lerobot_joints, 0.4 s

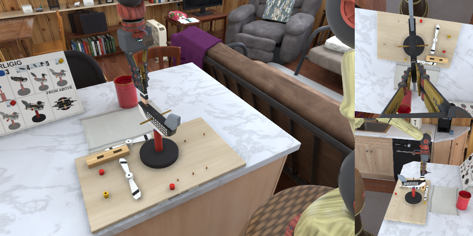R joints -4 25 23 74 -1 58 0, 699 39 298, 0 -2 -100, -7 100 -2, 12. Torso joints 416. Base. Camera 31 328 692, 67 -43 -60, -55 -84 -2
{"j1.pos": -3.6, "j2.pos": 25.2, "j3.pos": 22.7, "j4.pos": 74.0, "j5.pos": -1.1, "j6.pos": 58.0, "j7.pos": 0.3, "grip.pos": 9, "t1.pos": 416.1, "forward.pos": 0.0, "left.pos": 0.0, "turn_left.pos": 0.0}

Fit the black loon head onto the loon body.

{"j1.pos": -3.0, "j2.pos": 23.7, "j3.pos": 24.0, "j4.pos": 76.1, "j5.pos": 0.4, "j6.pos": 54.4, "j7.pos": -1.4, "grip.pos": 0, "t1.pos": 416.2, "forward.pos": -0.1, "left.pos": 0.1, "turn_left.pos": 0.0}
